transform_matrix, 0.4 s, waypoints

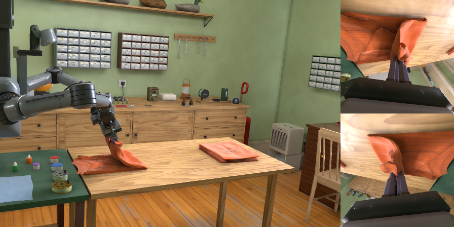R 546 -74 168, 33 44 -84, -93 0 -37, 7. L 545 84 168, 34 -43 -84, 93 1 37, 4. Base. Camera 48 -1767 692, 43 88 -20, 90 -42 7
right matrix: 0.164 -0.930 0.330 0.546 -0.899 -0.003 0.439 -0.074 -0.407 -0.368 -0.836 0.168; gripper: 0.007
left matrix: 0.155 0.928 0.339 0.545 0.902 0.007 -0.433 0.084 -0.404 0.372 -0.836 0.168; gripper: 0.004
base: 0.000 0.000 0.000

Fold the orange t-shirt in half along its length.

right matrix: 0.177 -0.915 0.362 0.519 -0.899 -0.001 0.438 -0.074 -0.401 -0.403 -0.823 0.147
left matrix: 0.169 0.915 0.366 0.519 0.902 0.007 -0.432 0.085 -0.398 0.403 -0.824 0.147; gripper: 0.006
